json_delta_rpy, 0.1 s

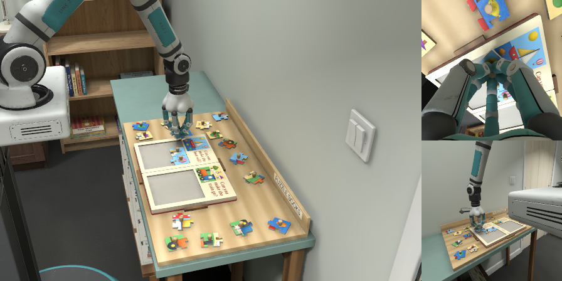R 510 162 85, 0 0 -100, 14 -99 0, 6, tips 0 -10 146, 11 -3 146, 7 9 146, -6 9 146, -10 -3 146. Base. Camera 228 -1215 911, 24 82 -53, 96 -27 1

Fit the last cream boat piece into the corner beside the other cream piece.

{"arm": {"position": {"x": -5.3, "y": -2.7, "z": -2.5}, "rotation": {"roll": 0.0, "pitch": 0.0, "yaw": -4.9}}}
